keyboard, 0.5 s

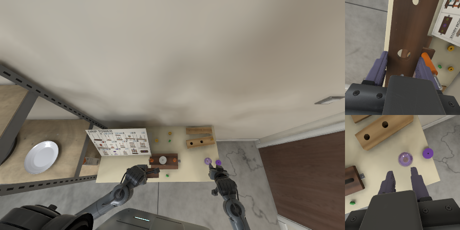R 266 815 -2, 8 91 41, 98 0 -19, 33. L -167 790 -38, -1 100 1, -3 -1 100, 55. Base. Head 11 66. Camera 1038, 0 91 41, 100 0 0

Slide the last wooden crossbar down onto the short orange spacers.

L> d84 r57 w44 x10
